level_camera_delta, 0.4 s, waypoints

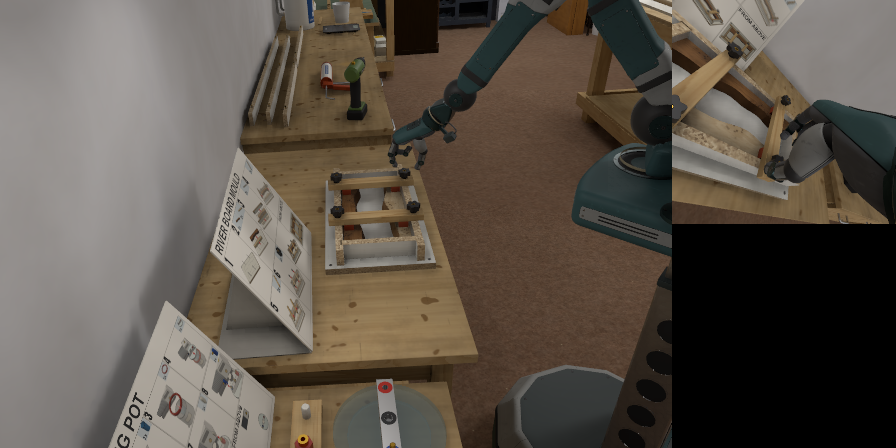R 144 628 1240, -2 98 19, -97 -7 25, 27, tips 15 17 124, 15 76 125, 6 44 74. Base. Camera 732, -4 54 84, 100 7 0

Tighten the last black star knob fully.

R500509538517483490501t500500500i500501500m500500500 B500500500
